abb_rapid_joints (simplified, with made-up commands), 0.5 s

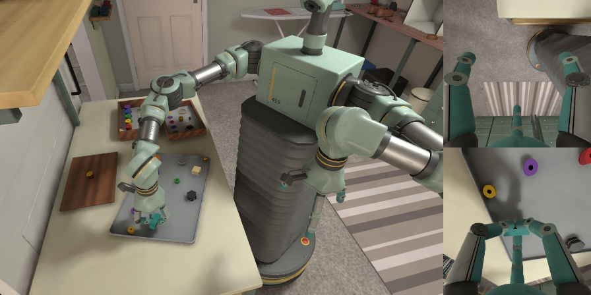R joints 86 11 -101 59 -117 93 23, 617 -87 42, 1 -3 -100, -100 5 -2, 13, tips 0 -14 144, 9 0 144, -17 11 147. L joints 102 60 -82 129 -118 125 -62, 364 271 240, 0 0 -100, 0 -100 0, 142, tips 0 82 147, 71 -41 147, -71 -41 147. Torso joints 391. Base. Camera 802 389 764, -53 -53 -66, -72 69 3
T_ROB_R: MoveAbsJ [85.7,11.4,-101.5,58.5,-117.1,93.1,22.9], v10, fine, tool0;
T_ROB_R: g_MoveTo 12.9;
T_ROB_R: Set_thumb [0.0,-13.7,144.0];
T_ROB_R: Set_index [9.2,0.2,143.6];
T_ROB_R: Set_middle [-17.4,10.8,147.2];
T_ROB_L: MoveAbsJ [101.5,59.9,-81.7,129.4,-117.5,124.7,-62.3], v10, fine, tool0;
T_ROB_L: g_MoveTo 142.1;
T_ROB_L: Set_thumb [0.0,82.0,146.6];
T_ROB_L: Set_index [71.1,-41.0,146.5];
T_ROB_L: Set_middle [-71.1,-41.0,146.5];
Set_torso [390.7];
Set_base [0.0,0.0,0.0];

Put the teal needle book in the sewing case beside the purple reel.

T_ROB_R: MoveAbsJ [91.1,27.7,-101.7,80.8,-118.4,96.0,32.2], v200, fine, tool0;
T_ROB_R: g_MoveTo 0.0;
T_ROB_R: Set_thumb [0.0,-8.7,142.0];
T_ROB_R: Set_index [-0.4,0.2,139.7];
T_ROB_R: Set_middle [-1.7,1.0,139.4];
Set_base [-0.1,0.0,0.0];
